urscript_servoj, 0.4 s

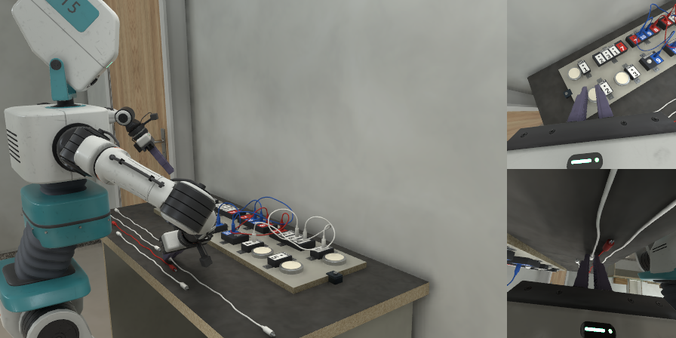R joints 51 68 -91 122 112 -28 110, 298 -79 21, 0 82 -58, -100 0 1, 10. L joints 113 83 -113 117 86 -55 13, 501 338 179, 53 -23 -82, -40 -92 0, 19. Torso joints 355. Base. Camera -234 -1322 554, 55 81 -21, 82 -56 -3
servoj([0.8843, 1.1898, -1.5869, 2.1377, 1.9556, -0.4915, 1.9217]) # right
rq_move(235) # right
servoj([1.9785, 1.4477, -1.9678, 2.0442, 1.4957, -0.9559, 0.2211]) # left
rq_move(218) # left
set_torso([0.355])
set_base([0.000, 0.000, 0.0000])

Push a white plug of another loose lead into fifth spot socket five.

servoj([1.1617, 1.2257, -1.5711, 2.2875, 1.7445, -0.7198, 2.2336]) # right
rq_move(254) # right
servoj([1.9769, 1.4478, -1.9690, 2.0443, 1.4939, -0.9534, 0.2216]) # left
set_torso([0.356])
set_base([0.000, 0.000, 0.0002])
